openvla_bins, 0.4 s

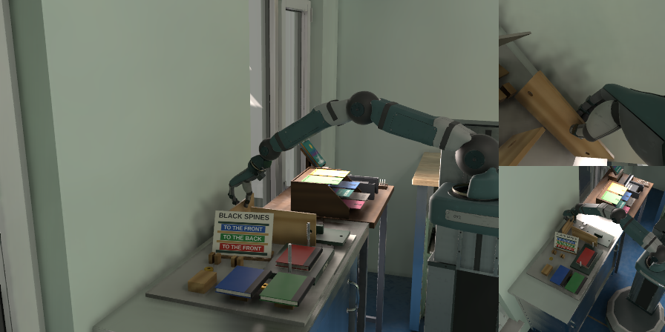R -26 132 1859, 8 92 39, -94 -7 34, 15, tips 16 33 125, 21 62 126, 4 63 125. Base. Camera 667, -2 -97 -22

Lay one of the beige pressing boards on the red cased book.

128 128 128 128 128 128 0 128 134 128 128 120 128 128 122 128 128 128 128
